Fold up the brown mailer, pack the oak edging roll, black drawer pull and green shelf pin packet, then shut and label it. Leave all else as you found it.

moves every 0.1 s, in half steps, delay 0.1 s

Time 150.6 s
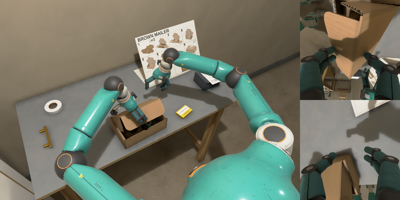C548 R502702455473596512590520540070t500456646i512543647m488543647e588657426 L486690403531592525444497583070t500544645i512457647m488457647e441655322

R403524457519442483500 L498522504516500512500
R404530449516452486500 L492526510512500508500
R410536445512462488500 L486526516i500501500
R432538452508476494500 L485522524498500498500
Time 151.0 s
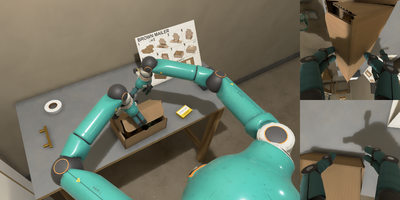C548 R481709444479597514570504572070t500456646i512543647m488543647e566658418 L484695405525591532444487582071t500544645i512456646m488457647e440658321

R459534461504490498500 L483520527492500494500
R483524477 L485516524488500492500i500503500
R496512488 L489512520488500492500i500504500
L492510512492500494500
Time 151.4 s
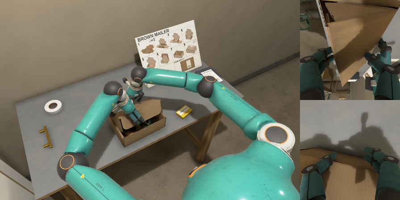C548 R476713438480597515566502575068t500457645i512543647m488543647e561660416 L481698410530592525444496583073t500545645i512455646m488456647e443659326

R500504498500500500500t500498500 Lt500498500i500503500m500502500
Lt500495500i500504500m500505500
R500504498 Lt500494500i500505500m500506500
Rt500497500
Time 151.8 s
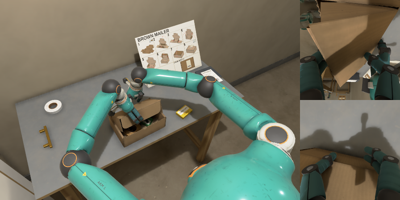C548 R476713438479597515567502574069t500457645i512543647m488543647e562660416 L481699411531592524444497583071t500544645i512455646m488456647e444659326

Lt500496500i500504500m500504500
Rt500497500 Lt500497500i500502500m500503500
Rt500500501i500499500m500498500 Lt500499500i500501500m500501500
Rt500510500i500490500m500490500 L502508498502500502500
Rt500512500i500488500m500488500 L506514494510500508500t500500501
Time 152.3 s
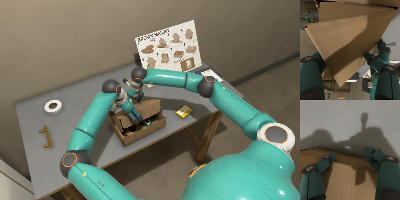C548 R476713438479597515567502574068t500457646i512542647m488542647e562660416 L481699411531592525444497583070t500543645i512456646m488457647e443659326

Rt500512500i500488500m500488500 L508518490514500510500i500501500m500501500
Rt500512500i500488500m500488500 L510522486514500510500
R502496504t500505500i500496500m500495500 L512522484t500497500m500502500
R502490510t500505499i500496499m500496499 L513518482498500502500t500493499i500504500m500504500
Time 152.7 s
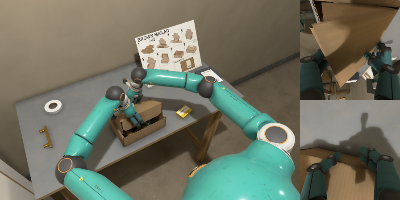C548 R476714438480597515567502575039t500472646i512528647m488528647e562660416 L482702409524591534444484582074t500547646i512455646m488456647e440661321

R515476522t500508498i500493499m500494499 L513514482486500498500
R531460535t500501500i500499500m500499500 L514510484476500495500i500504500
R551452542500502502500t500503500i500496500m500496500 L512510486468500491500
R569454540500506506500t500502500m500498500 L512510488464500489500i500504500m500505500
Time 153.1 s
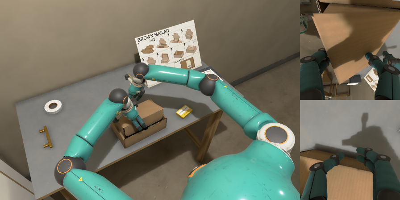C548 R481707444479597516567502575030t500477645i512524646m488524646e567656419 L485703405525593525444493582075t500548645i512455646m488456647e442660324

R595468533498516514500t500500501i500499500m500499500 L510514490466500487500t500489500i500505500m500506500
R615484524497526524500t500501500i500499500m500499500 L508520492472500485500t500486500i500506500
R627494518495532530500t500500501 L506522492478500487500t500484500i500507500m500508499
R633498516493534532500t500502500i500498500m500499500 L504518496484500488500t500497501i500500501m500499500
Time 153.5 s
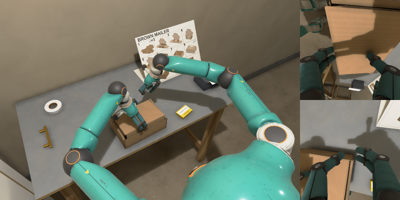C548 R502701451469593519576513564027t500478645i512522646m488522646e599657427 L486705404533594507444513582067t500543645i512459646m488460647e446661329

R632498514493534534500t500500501i500499500 L502510498490500494500t500504501i500497500m500496500
R622500514491532530500t500499500e661482469 Lt500506501
R568500508493518518500t500499500 L502508498t500507501
R516500504
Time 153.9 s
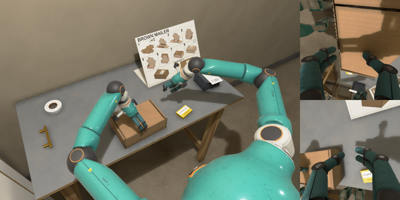C548 R529700454453585524584534543026t500478646i512521646m488521646e630655423 L486706403535593503444519581066t500541645i512457647m488458647e447661330

Lt500506501
R498502502500500500500 L498502502500500500500t500507500
hold
Lt500508500
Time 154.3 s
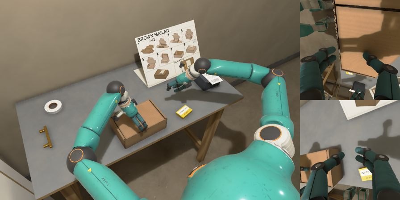C548 R529701454452584524583536542026t500478646i512521646m488521646e631655423 L486706403535594504444518581069t500543645i512457647m488457647e447661330

L500502500
hold
R500500500
R510500502498502502500 L500508500496500498500t500504500
R526500505496506506500 L500512500494500496500
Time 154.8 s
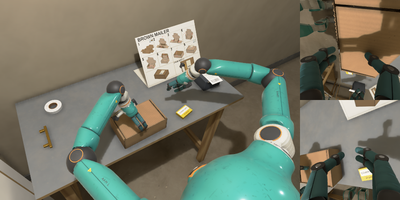C548 R530700454452584524583536542026t500478646i512521646m488521646e631654423 L486706403536593503445519581071t500545645i512457647m488457647e447661330

R566502510492516516500 L500514500494500496500t500503500
R609502515489526528500 Lt500503501
R624500514487528534500 L502514498
R618498512485524532500
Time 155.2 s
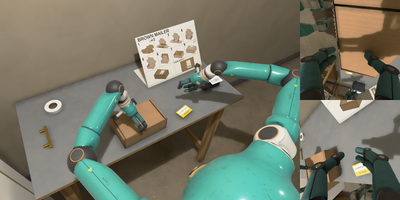C548 R551700457441576527580554524026t500478646i512521646m488521646e652644410 L486706403536593503445519581071t500545645i512457647m488457647e447661331

R598498513487520528500 Lt500503501
R576498514491516522500
R562500512491514518500
R558500512490512516500
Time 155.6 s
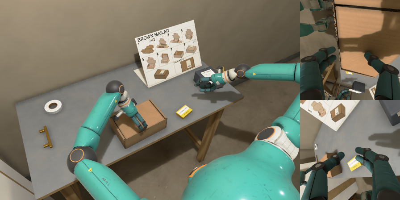C548 R569700459432567529571569509026t500478646i512521646m488521646e661630397 L486706403536593503445519581071t500545646i512457647m488457647e447661331

R560500510491512518500 Lt500503501
R566502510489512520500
R572502510487512522500
R574500512487512522500 Lt500502500
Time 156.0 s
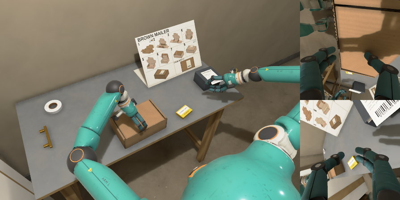C548 R584699461425559531561579497026t500478646i512521646m488521646e665628390 L486705403536593503445519581070t500545646i512457647m488457647e447661330

R581506518487514524500
R589514525485514526500
R571528540489510520500
R542544551494504510500
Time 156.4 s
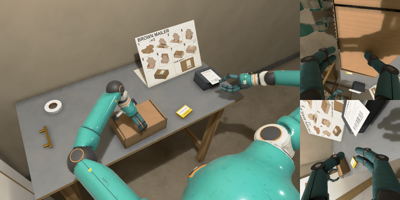C548 R601702467419548533545588484026t500478646i512521646m488521646e667631389 L486706403536593503445519581071t500545645i512457647m488457647e447661331

R518548551
R507538542
R505524526 Lt500502501
R502510510
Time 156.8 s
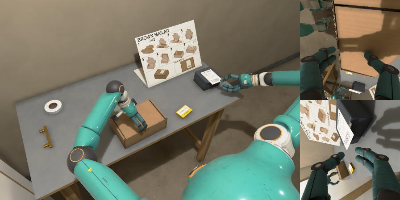C548 R604710476418547532544588483026t500478646i512521646m488521646e663636398 L486706404536593503445519581070t500544645i512457647m488457647e447661331

hold
hold
R492502510t500502499i500499500m500499500 L500496498
R487506522t500506499i500495500m500496500 L494480500496500500500
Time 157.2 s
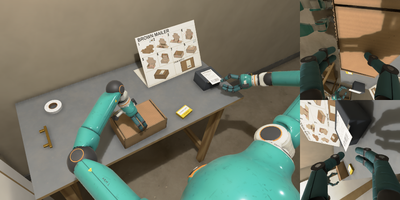C548 R604710477418547533544588483026t500478646i512521646m488521646e662637399 L486705403536593502445520581071t500545646i512457647m488457647e447661331

R483508529t500505500 L476468507502500510500t500500501
R481508529t500504500i500495500m500496500 L456464511507500518500t500498500
R483506523t500504500i500495500m500496500 L436472516513500526500t500498499
R484504516t500504500i500495500m500496500 L423480520515500532500
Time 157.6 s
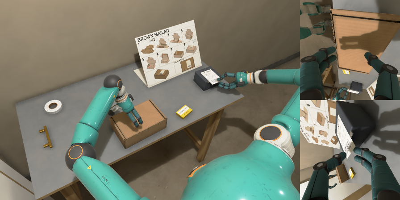C548 R600712482418547533544588483015t500484645i512515646m488517646e659640404 L477699406524597507443508582071t500545646i512457646m488457647e447655330

R490502508t500504500i500495500m500496500 L419484521517498533500
R496502504t500504500i500495500m500496500 L419486523519498535500
Rt500504500i500495500m500496500 L419486521517500535500
Rt500504500i500495500m500496500 L421486520517500533500
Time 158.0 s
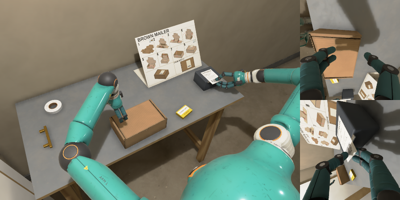C548 R598712484418547533544588483005t500489645i512509647m488512646e658641405 L458695411498598520443483581070t500544645i512457646m488457647e445650327

Rt500504500i500495500m500496500 L429488518515498530500
Rt500504500m500496500 L444492514513498524500
R500500500t500499500i500500499m500496500 L466496509508500516500
Ri500500499m500496500 L486500504
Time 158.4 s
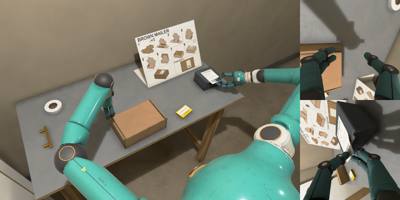C548 R598712484418547533544588483000t500491646i512508647m488508646e658641405 L445693414481594528447466578070t500544645i512457646m488457647e443648325

Rt500504498i500495498m500499499 L496500502
Rt500510496i500492497m500496497
Rt500514494i500489496m500493496
Rt500513494
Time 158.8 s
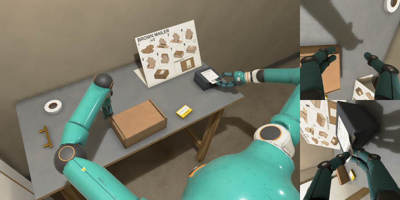C548 R598712484418547533544588483000t500492645i512507647m488506645e658641405 L445693414481594529447465578070t500544645i512457646m488457647e443648325

Ri500489496
Rm500493497
Ri500489495
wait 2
R504500498
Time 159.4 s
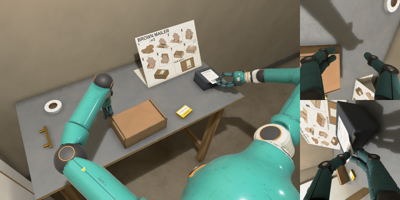C548 R598712484418547533544588483000t500493645i512506647m488506645e658641405 L445693414481594529447465578070t500544645i512457646m488457647e443648325

hold
hold
R500502500
hold
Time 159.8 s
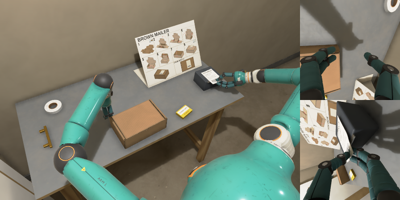C548 R599712484418547533544588483000t500493645i512505646m488506646e658641404 L445693414481594529447465578070t500544645i512457646m488457647e443648325

R502494496
R504480488
R503464480
R501456472i500492496m500492496
